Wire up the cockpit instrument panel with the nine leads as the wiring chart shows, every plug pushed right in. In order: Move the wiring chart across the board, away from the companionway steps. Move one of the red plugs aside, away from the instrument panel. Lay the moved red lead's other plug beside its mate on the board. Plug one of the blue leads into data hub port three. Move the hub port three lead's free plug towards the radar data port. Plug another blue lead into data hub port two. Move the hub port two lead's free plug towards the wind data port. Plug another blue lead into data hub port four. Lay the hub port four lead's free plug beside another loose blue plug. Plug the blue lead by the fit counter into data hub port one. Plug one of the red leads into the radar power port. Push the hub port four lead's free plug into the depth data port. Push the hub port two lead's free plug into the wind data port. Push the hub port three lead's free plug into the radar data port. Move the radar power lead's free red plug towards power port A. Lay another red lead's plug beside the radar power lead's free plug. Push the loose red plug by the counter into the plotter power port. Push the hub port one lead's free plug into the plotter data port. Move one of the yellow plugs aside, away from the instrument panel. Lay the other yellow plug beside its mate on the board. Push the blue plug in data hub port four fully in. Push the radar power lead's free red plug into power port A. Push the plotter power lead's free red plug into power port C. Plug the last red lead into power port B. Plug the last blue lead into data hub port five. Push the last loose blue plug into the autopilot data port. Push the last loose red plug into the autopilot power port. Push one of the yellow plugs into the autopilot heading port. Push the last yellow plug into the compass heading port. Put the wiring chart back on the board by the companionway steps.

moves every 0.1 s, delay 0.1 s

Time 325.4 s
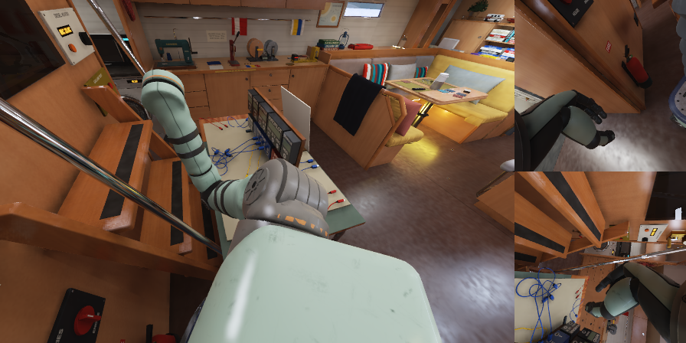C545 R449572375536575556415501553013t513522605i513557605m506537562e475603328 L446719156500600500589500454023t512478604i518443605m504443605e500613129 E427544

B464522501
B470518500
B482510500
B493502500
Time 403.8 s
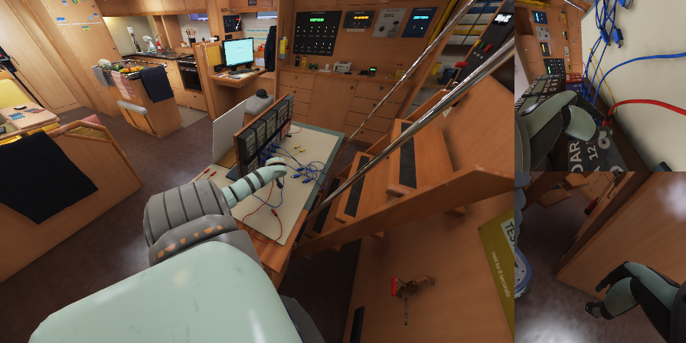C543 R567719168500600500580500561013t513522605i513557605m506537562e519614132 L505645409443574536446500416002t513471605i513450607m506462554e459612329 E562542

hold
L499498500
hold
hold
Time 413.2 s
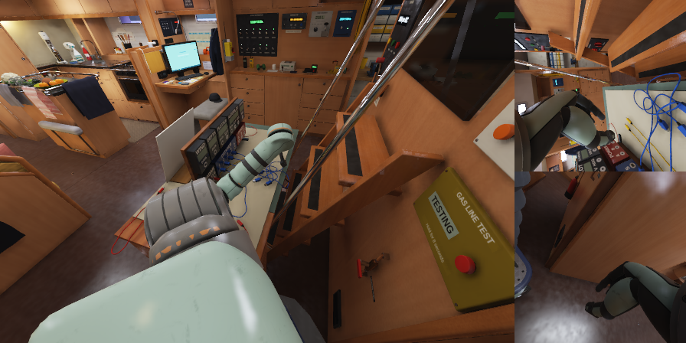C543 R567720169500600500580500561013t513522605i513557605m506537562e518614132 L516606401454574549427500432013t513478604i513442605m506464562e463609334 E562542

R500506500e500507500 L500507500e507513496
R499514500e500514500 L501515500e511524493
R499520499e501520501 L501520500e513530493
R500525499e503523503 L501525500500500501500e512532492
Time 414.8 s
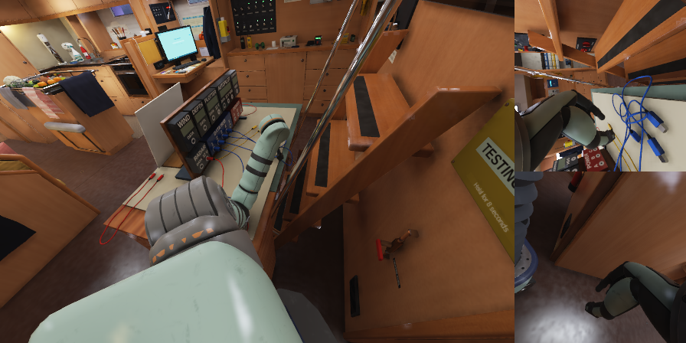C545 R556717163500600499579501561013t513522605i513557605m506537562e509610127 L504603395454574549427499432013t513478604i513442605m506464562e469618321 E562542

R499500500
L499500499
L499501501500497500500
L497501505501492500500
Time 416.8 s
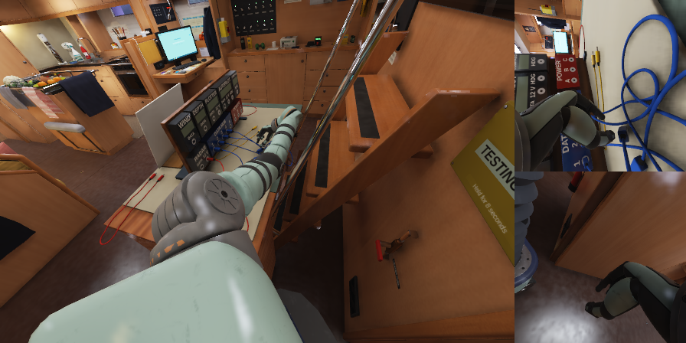C545 R556717163500600499579501561013t513522605i513557605m506537562e510610127 L490624420439574471544501410013t513478604i513442605m506464562e498590343 E562542

L500500499
hold
hold
hold
hold
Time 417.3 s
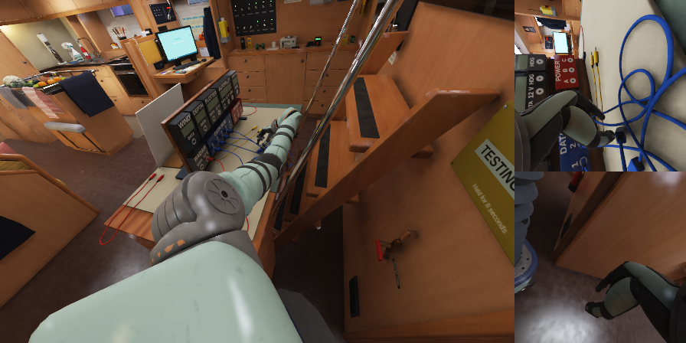C545 R556717163500600499579501561013t513522605i513557605m506537562e510610127 L490624420439574471544501410013t513478604i513442605m506464562e498590343 E562542

L499498499
hold
L499498498
hold
hold
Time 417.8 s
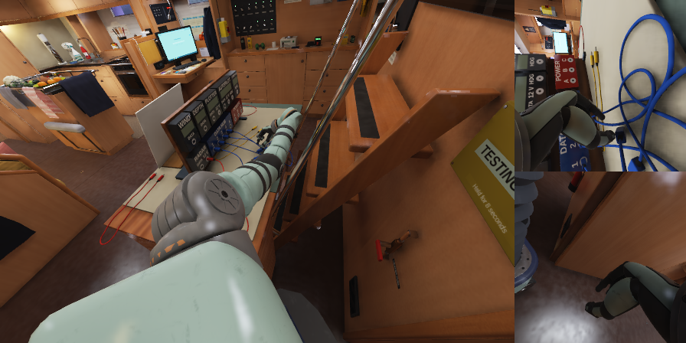C545 R556717163500600499579501561013t513522605i513557605m506537562e510610127 L490624420439574471544501410013t513478604i513442605m506464562e498591343 E562542

hold
L499495500
L499492499
L499489498500502498500
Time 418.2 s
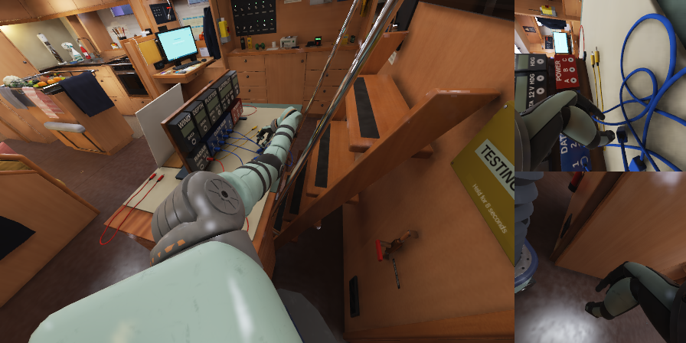C545 R556717163500600499579501561013t513522605i513557605m506537562e510610127 L490624420439574471544501410013t513478604i513442605m506464562e498591343 E562542

L499487498500505497500
L498487496500509494500
L498491495501514491500
L497494494501518489500
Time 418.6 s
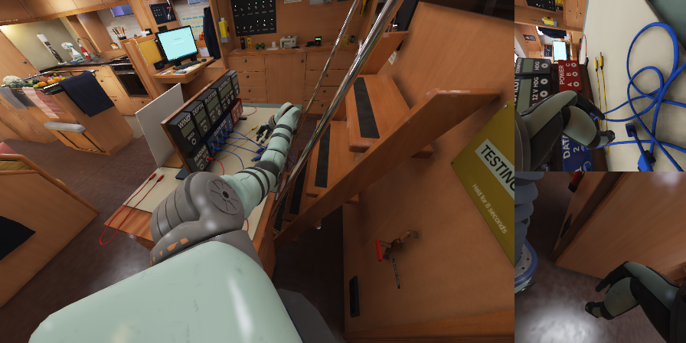C545 R556717163500600499579501561013t513522605i513557605m506537562e509610127 L490619419442579478534498406013t513478604i513442605m506464562e496595340 E562542

L497496493500520488500
L496497493500520487500
L496497494501520486500e477517489
L496498494501520486500
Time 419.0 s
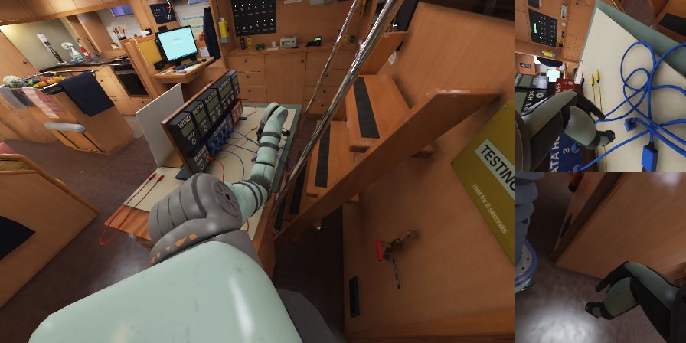C545 R556718163500600499579501561013t513522605i513557605m506537562e510610128 L489618417454589495503496400013t513478604i513442605m506464562e488606334 E562542

L496498494501520487500
L496499495501517489500
L497501496500513491500
L498503497500508494500
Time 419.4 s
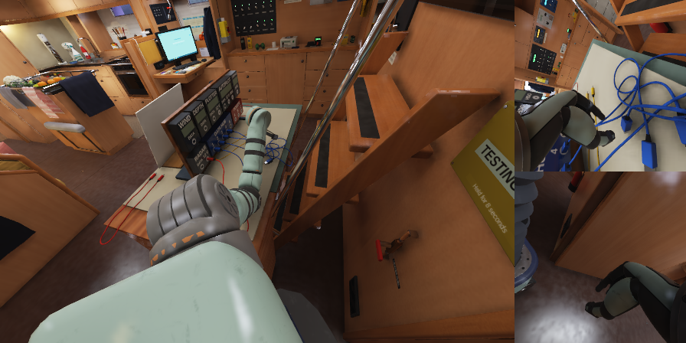C545 R557717163500600499579501561013t513522605i513557605m506537562e510610128 L488618415471595507474500403013t513478604i513442605m506464562e479611330 E562542

L499503499500503497500
L499501500500501499500
hold
hold
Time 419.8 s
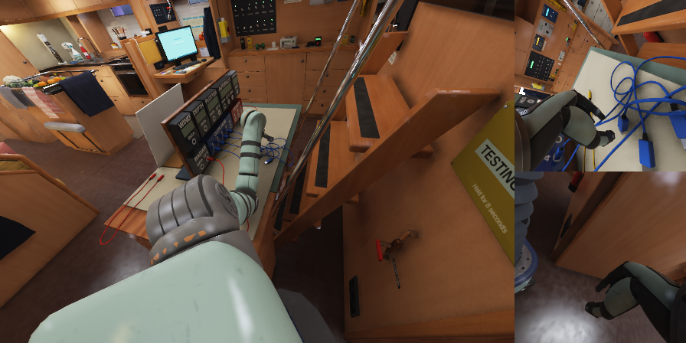C545 R556717163500600499579501561013t513522605i513557605m506537562e510610128 L488620415475597509469501405013t513478604i513442605m506464562e477613328 E562542

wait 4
L502502498499501498500
L503506498499501497500
L504509498498502496500
L504511498498502495500
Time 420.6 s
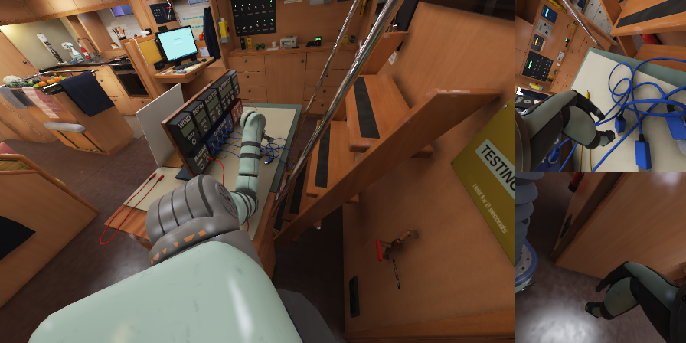C545 R556718163500600499579501561013t513522605i513557605m506537562e510610128 L489621415477597508468500405013t513478604i513442605m506464562e477613328 E562542

L503511498499502496500
L501510499
L499507500500500499500
L498504500
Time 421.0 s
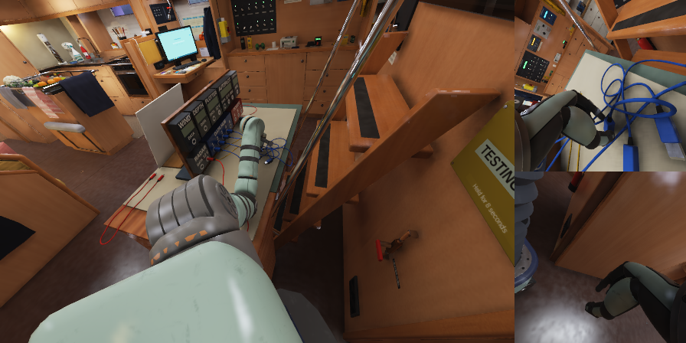C545 R556717163500600499579501561013t513522605i513557605m506537562e510610128 L491627414483598506466500406013t513478604i513442605m506464562e476614326 E562542

L499502499
hold
hold
Lt500498500i500502500
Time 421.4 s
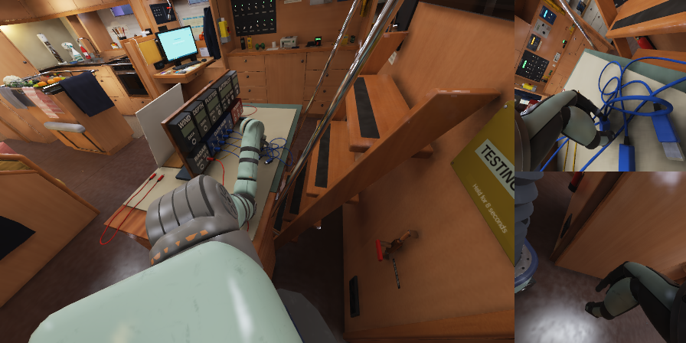C545 R556717163500600499579501561013t513522605i513557605m506537562e510610128 L490629415483598506466500406013t513478604i513442605m506464562e475615326 E562542

Lt500496500i500505500
hold
Lt500497500i500505500
Lt500497500i500505500
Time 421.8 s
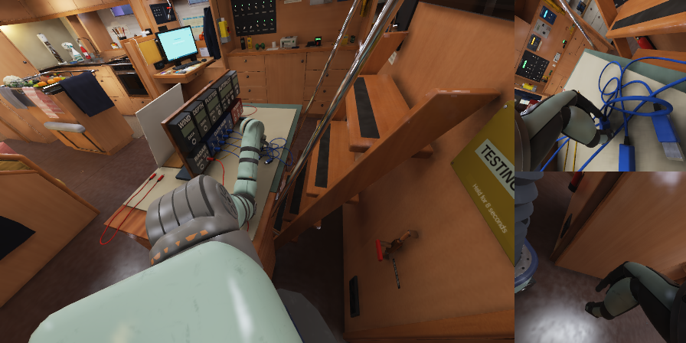C545 R556718163500600499579501561013t513522605i513557605m506537562e510610128 L490629415483598506466500406007t513475604i513446605m506464562e475615326 E562542

Li500505500
Lt500501500i500502499
Lt501493498i502509497m500500499
Lt501486496i502514495m500500497
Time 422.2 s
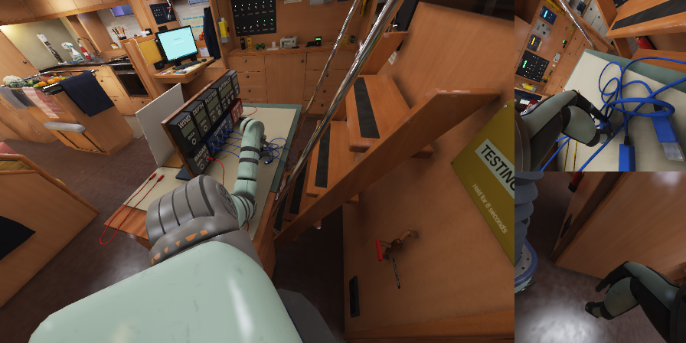C545 R556718163500600499579501561013t513522605i513557605m506537562e510610128 L490629415483598506466500406006t513475604i513449605m506464562e475615326 E562542

Lt502482495i503517494
Lm500500497
Lm500500497
hold
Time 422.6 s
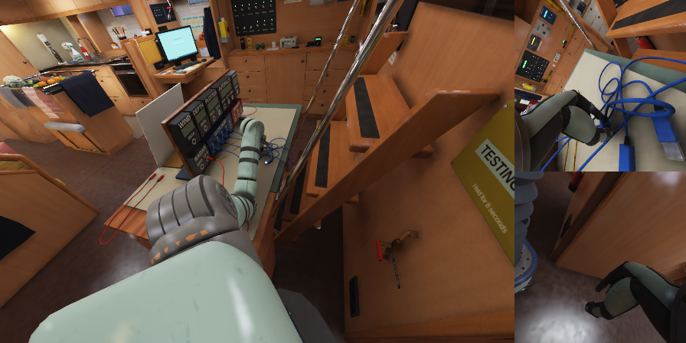C545 R556718163500600499579501561013t513522605i513557605m506537562e510610128 L490629415483598506466500406004t513473604i514450605m506464559e475615326 E562542

Li502517493m500500497
hold
hold
L500495499m500500497
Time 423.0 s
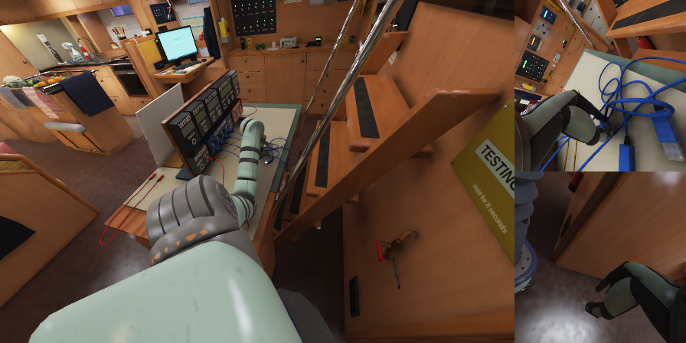C545 R556718163500600499579501561013t513522605i513557605m506537562e510610128 L490629415483598506466500406004t513473604i513450605m506464556e475615326 E562542

L500491499
L500486498500500501500
L500481497501499503500
L499476495502499506500t502483494m500499499
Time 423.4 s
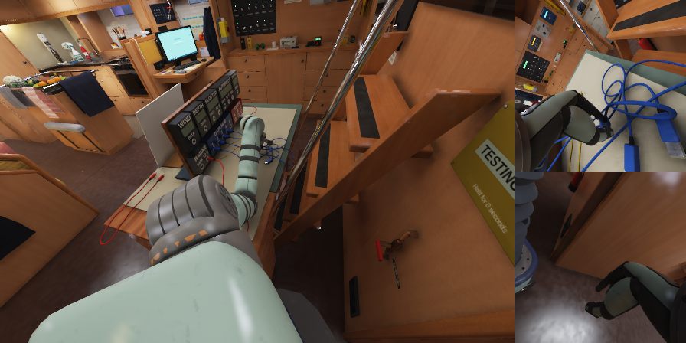C545 R556717163500600499579501561013t513522605i513557605m506537562e510610128 L490626414483598506466500406004t513473604i513450605m506464554e476614326 E562542

L497473493503499510500
L495472491504498513500
L494471490504498514500
L493470490504498515500
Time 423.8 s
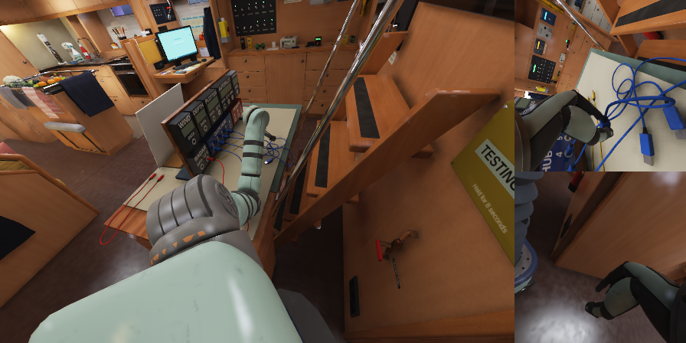C545 R556718163500600499579501561013t513522605i513557605m506537562e510610128 L488613411467594511468500405004t513473604i513450605m506463553e479613328 E562542

L493470491505497515500
L494473492504497514500
L494476492503498512500
L495482494503499509500
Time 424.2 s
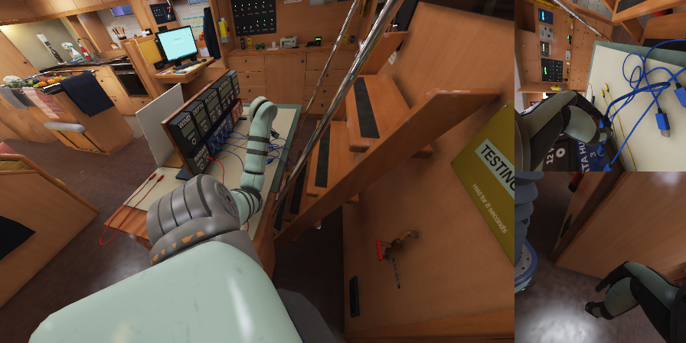C545 R556718163500600499579501561013t513522605i513557605m506537562e510610128 L485601408447583516472500404004t513473604i513450605m506463553e480612329 E562542

L497488496502499506500
L498493498
L499497499500500501500
hold
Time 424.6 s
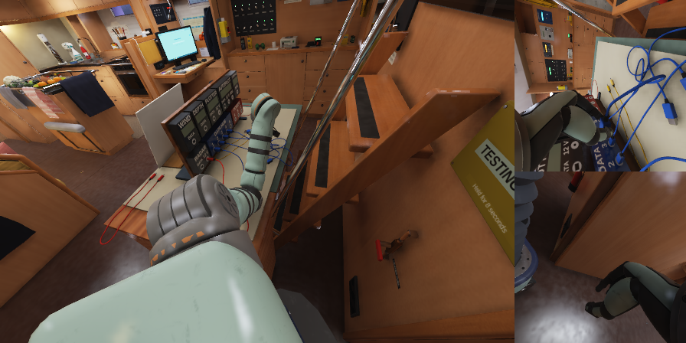C545 R556718163500600499579501561013t513522605i513557605m506537562e510610128 L484597407441579517473500404004t513473604i513450605m506463553e480611330 E562542

hold
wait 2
R500497500 Le496499500
R500494500 L499499499
R500491500e499493500 L499499499e493494496
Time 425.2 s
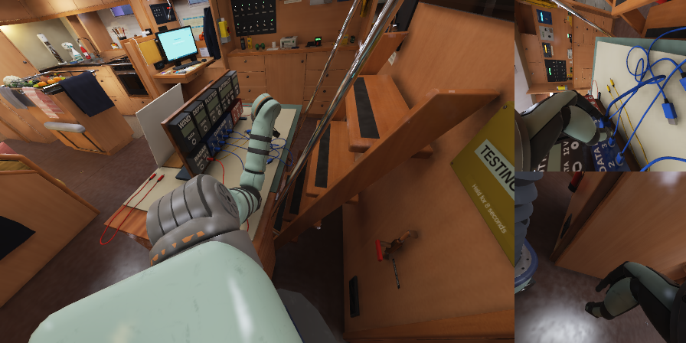C545 R557717163500600499579501561013t513522605i513557605m506537562e510610128 L484597407441579517472500404004t513473604i513450605m506463553e480611330 E562542

R500488499e500489501 Le492490494
R500485499501500499500e500487500 Le490488492
R500484500e499486500 L499501499e489488492
R500482500e499483499 Le489486492
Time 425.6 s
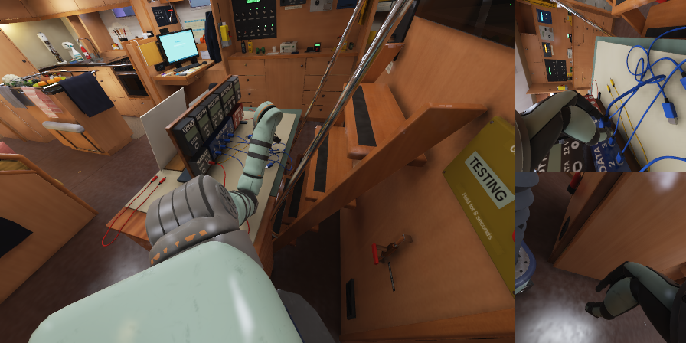C544 R559718165501600500579500561013t513522605i513557605m506537562e512612129 L487603408441579517473500404004t513473604i513450605m506463553e479614329 E562542

R499480500e499482499 Le489484491
R499479499e499481499 Le489483491
R500479499e499481499 Le489482492
R500480499e500481499 Le490483492
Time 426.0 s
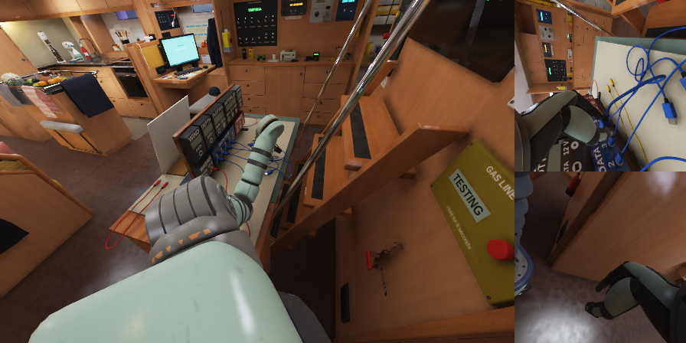C544 R563718166501600500579499561013t513522605i513557605m506537562e515613130 L490613410441579517472500404004t513473604i513450605m506463553e478616328 E562542

R499480500e500481499 Le491483493
R500481500e500482500 L500498499e492483494
R500483500e500484500 Le493485495
R500486500e500487500 Le494488496
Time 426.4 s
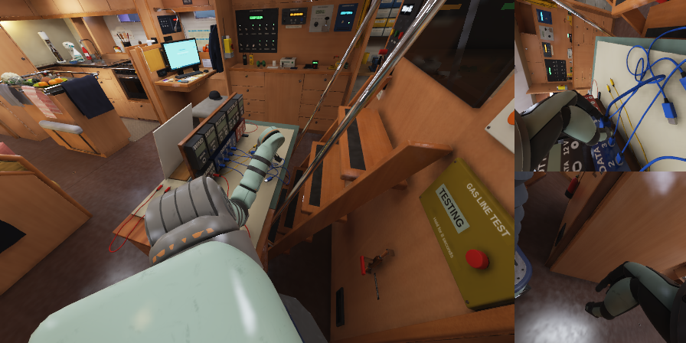C543 R566719168501600500579499561013t513522605i513557605m506537562e517614131 L494622412441579517472500404004t513473604i513450605m506463553e478618326 E562542

R499488499e499490499 Le496490497
R500491499e499492499
R500494499e500495500 L500497500
R500497500500500501500
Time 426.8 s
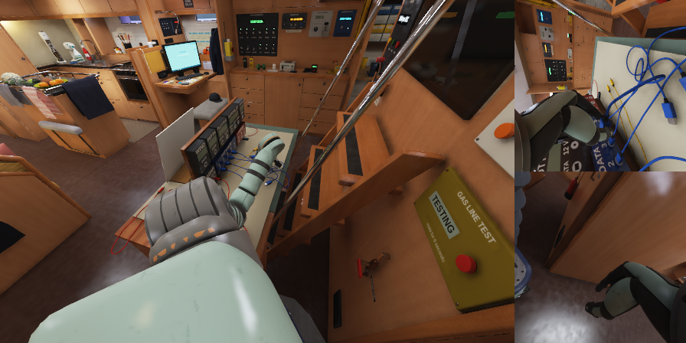C543 R567720168501600500579500561013t513522605i513557605m506537562e518614132 L495627412441579517472500404004t513473604i513450605m506463553e477618326 E562542

L500498500
hold
hold
hold
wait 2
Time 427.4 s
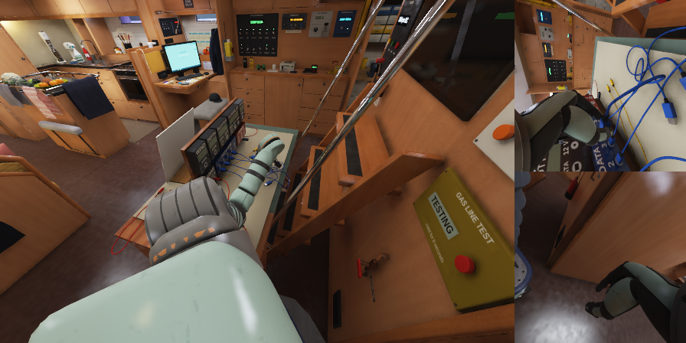C543 R567720169500600500579500561013t513522605i513557605m506537562e519614132 L495627412441579517472500404004t513473604i513450605m506463553e477617326 E562542

L495494497
L488490493500500501500
L479486489501500502500
L472482486501500503500
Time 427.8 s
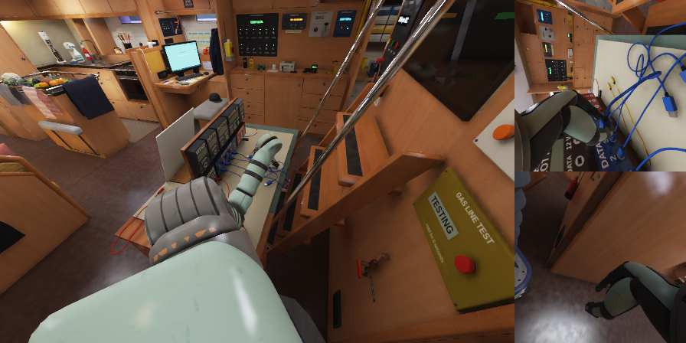C543 R567720168500600500579500561013t513522605i513557605m506537562e519614132 L491624410440578518472500404004t513473604i513450605m506463553e475618325 E562542

L467480486501499504500
L465482488502498505500
L466488493503498505500
L469493499503497505500
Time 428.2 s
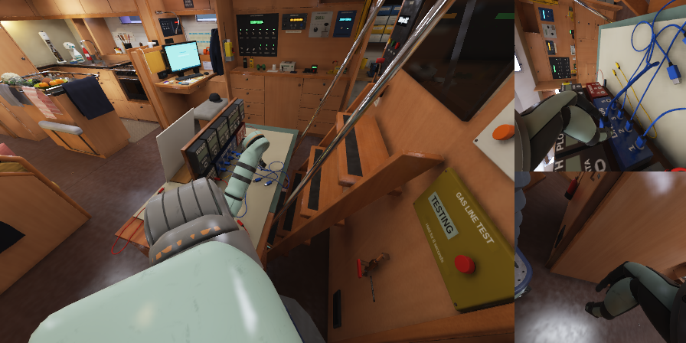C543 R567720169500600500579500561013t513522605i513557605m506537562e519614132 L479618406436575519473501404004t513473604i513450605m506463553e468620321 E562542

L473497504503497504500e478497499
L476500506503497504500
L481500506
L485499504
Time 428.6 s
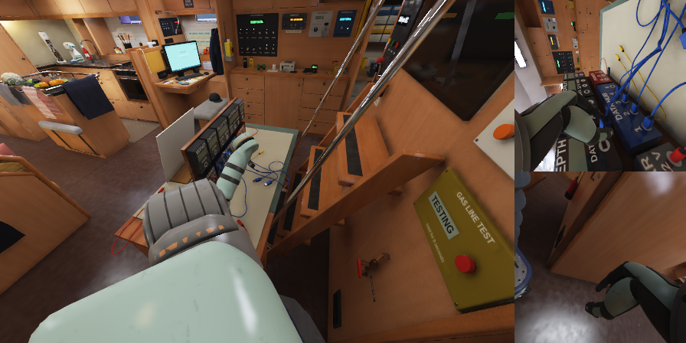C543 R567719169500600500579500561013t513522605i513557605m506537562e519614132 L465616407431569520477504403004t513473604i513450605m506463553e459619319 E562542

L490498502
L495498501
hold
hold
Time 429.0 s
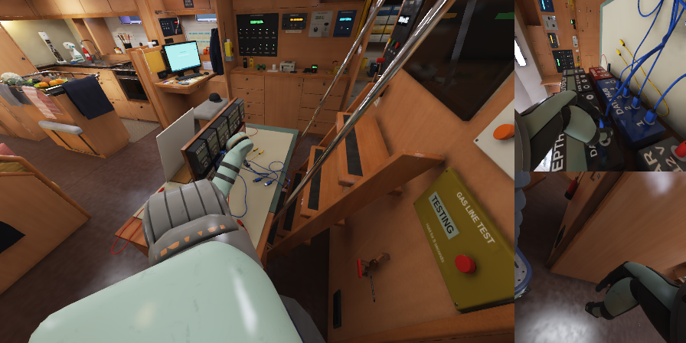C543 R567719169500600500579500561013t513522605i513557605m506537562e519614132 L461616408430569520477505403004t513473604i513450605m506463553e455618319 E562542

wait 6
L501499500
hold
hold
hold
L498498501499501499500
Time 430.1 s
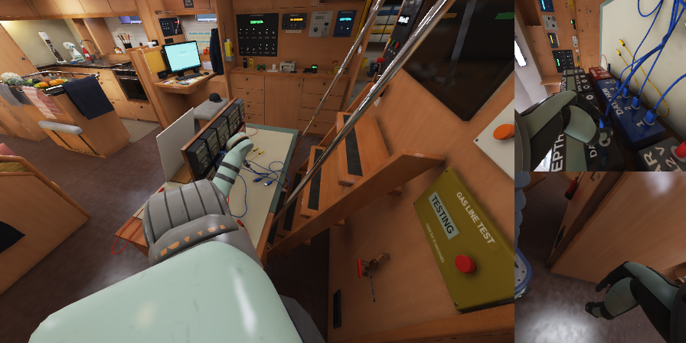C543 R567719169500600500579500561013t513522605i513557605m506537562e519614132 L461616408430569520477505403004t513473604i513450605m506463553e455618319 E562542

L495498502498502498500t501482494i503518493
L492498502497503497500
L492499502497503497500
L493498502
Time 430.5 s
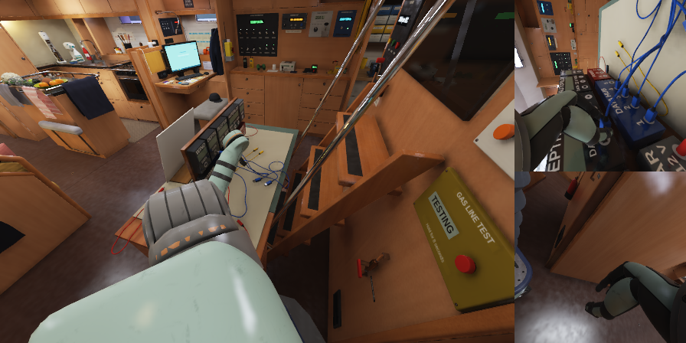C543 R567719169500600500579500561013t513522605i513557605m506537562e519614132 L459616409433572520474502403004t513473604i513450605m506463553e454617320 E562542

L494498502
L496498501
L497498500
hold
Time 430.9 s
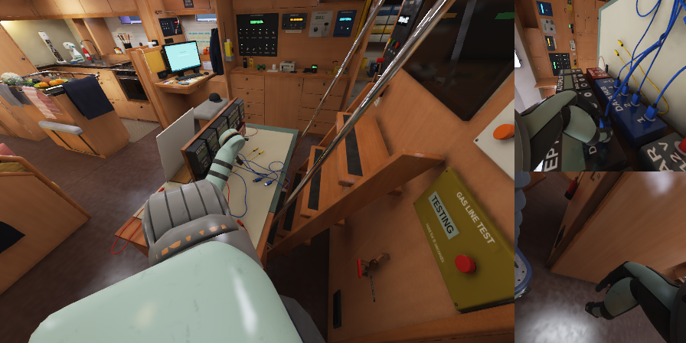C543 R567719169500600500579500561013t513522605i513557605m506537562e519614132 L456616410434573519473501404004t513473604i513450606m506463553e452616320 E562542

hold
hold
L500499499t503473488i506527486
Lt505464480i508535477
L498499499t505464479i508536476
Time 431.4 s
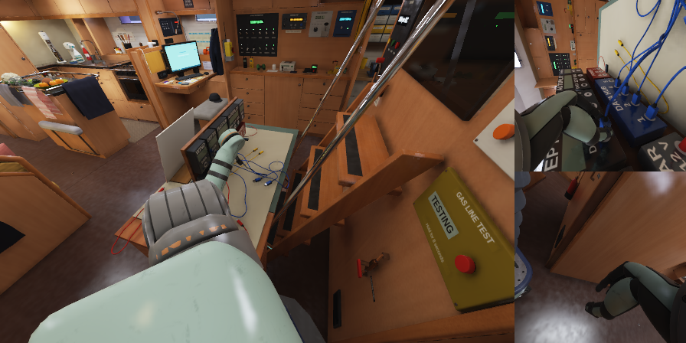C543 R567719169500600500579500561013t513522605i513557605m506537562e519614132 L456616410434573520473502404004t513473604i513450605m506463553e452616320 E562542

L495499500t505464479
L493499500500500500500
L491499500
L491500501
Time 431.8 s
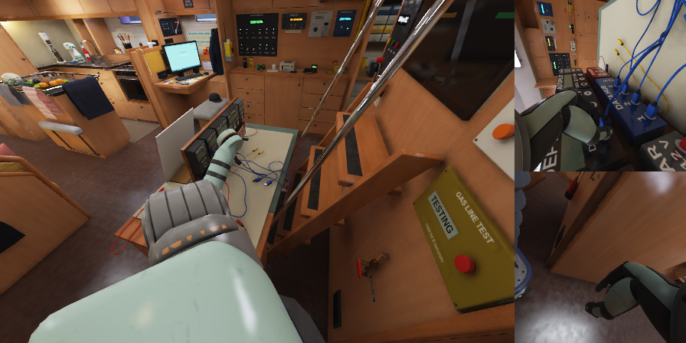C543 R567720169500600500579500561013t513522605i513557605m506537562e518614132 L454617410435573520473502404003t513471604i514450605m506463553e450616320 E562542

L491500501
L491499500
L491500500
hold
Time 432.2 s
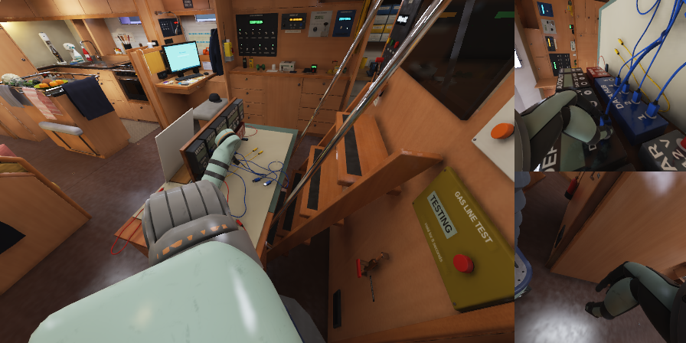C543 R566720169499600500579500561013t513522605i513557605m506537562e518614132 L453616410435573520472502404002t515471604i514450605m506463553e449616319 E562542

hold
L494499500
L495499501
L495499501
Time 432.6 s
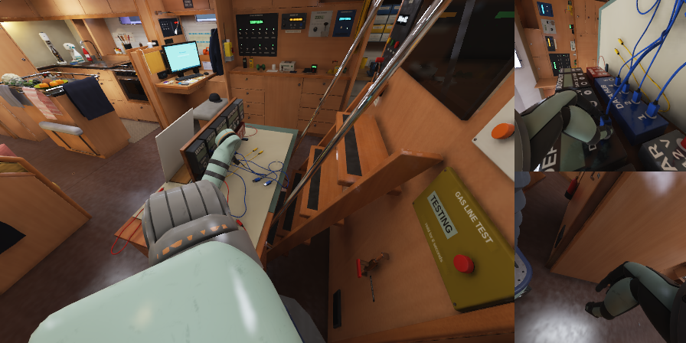C543 R566720169499600500579500561013t513522605i513557605m506537562e518614132 L453617410435573520472502404003t515471604i514450605m506463553e449616320 E562542

L495499500
hold
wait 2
L494499499t502465480
L493499499
